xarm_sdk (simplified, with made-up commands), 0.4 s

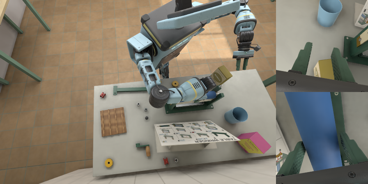R 432 -81 1039, 0 -1 -100, -87 50 -1, 64. L 478 282 1127, 66 -38 -64, -50 -87 0, 36. Base. Camera 473 -591 1962, -31 21 -93, 59 81 -2
right.set_servo_cartesian([431.7, -81.2, 1038.8, -179.6, -0.2, -119.9])
right.set_gripper_position(497)
left.set_servo_cartesian([478.5, 281.9, 1126.7, 179.7, -50.0, -29.7])
left.set_gripper_position(280)
base.move(0.0, 0.0, 0.0)

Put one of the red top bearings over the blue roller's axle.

right.set_servo_cartesian([431.0, -81.4, 1051.6, -179.6, -0.1, -119.9])
left.set_servo_cartesian([478.4, 281.9, 1126.5, 179.7, -50.0, -29.6])
base.move(-0.1, -0.1, 0.0)
